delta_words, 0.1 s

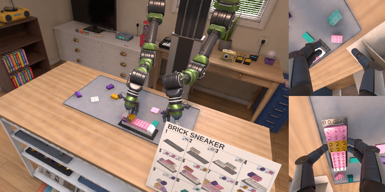R -19 729 742, 2 100 5, 46 -5 89, 45, tips 0 -30 144, 12 32 147, -12 32 147. L 182 673 632, -1 100 2, 32 2 -95, 76, tips 0 47 146, 12 -46 147, -12 -46 147. Base. Camera 1662, 5 61 79, 100 -8 0

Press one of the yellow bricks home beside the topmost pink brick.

R left 2 up 6 away 2 tipnear 1 cw 2 open 5t500497500i500503500m500503500 L right 1 down 46 open 1t500501500i500500500m500500500 B500500500
